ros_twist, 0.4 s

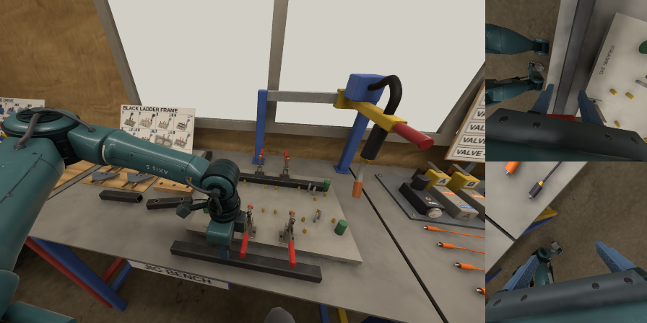R 192 -495 73, 1 0 -100, -50 -87 0, 110. L 337 99 67, -1 -1 -100, 100 2 -1, 47. Base. Camera 117 17 465, 83 16 -54, 19 -98 0

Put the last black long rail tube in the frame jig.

right_twist: {linear: {x: 0.000, y: 0.000, z: 0.000}, angular: {x: 0.00, y: 0.00, z: 0.00}}
right_gripper: {position: 0.110}
left_twist: {linear: {x: -0.002, y: 0.002, z: -0.107}, angular: {x: 0.00, y: 0.00, z: 0.00}}
left_gripper: {position: 0.047}
cmd_vel: {linear: {x: 0.000, y: 0.000}, angular: {z: 0.000}}
